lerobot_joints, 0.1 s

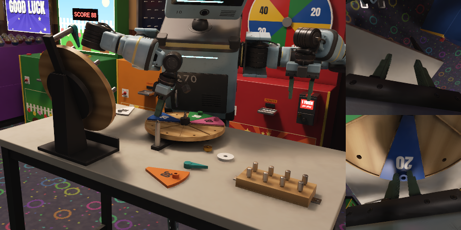R joints 134 25 -106 123 -81 89 9, 373 -119 907, -2 -25 -97, 100 -7 0, 18. L joints 112 84 -63 126 102 -107 31, 361 399 1006, 0 0 -100, 22 97 0, 52. Torso joints 380. Base. Camera 1702 179 1304, -94 -17 -29, -19 98 3
{"right_j1.pos": 134.1, "right_j2.pos": 24.6, "right_j3.pos": -105.9, "right_j4.pos": 122.7, "right_j5.pos": -80.8, "right_j6.pos": 89.3, "right_j7.pos": 9.2, "right_grip.pos": 16, "left_j1.pos": 112.4, "left_j2.pos": 83.9, "left_j3.pos": -62.8, "left_j4.pos": 126.2, "left_j5.pos": 102.1, "left_j6.pos": -107.2, "left_j7.pos": 31.1, "left_grip.pos": 47, "t1.pos": 380.4, "forward.pos": 0.0, "left.pos": 0.0, "turn_left.pos": 0.0}

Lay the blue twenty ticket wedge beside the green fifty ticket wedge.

{"right_j1.pos": 133.7, "right_j2.pos": 25.4, "right_j3.pos": -106.0, "right_j4.pos": 123.3, "right_j5.pos": -81.6, "right_j6.pos": 88.6, "right_j7.pos": 9.3, "right_grip.pos": 0, "left_j1.pos": 112.4, "left_j2.pos": 83.9, "left_j3.pos": -62.8, "left_j4.pos": 126.2, "left_j5.pos": 102.1, "left_j6.pos": -107.3, "left_j7.pos": 31.1, "left_grip.pos": 47, "t1.pos": 380.3, "forward.pos": 0.0, "left.pos": 0.0, "turn_left.pos": 0.0}
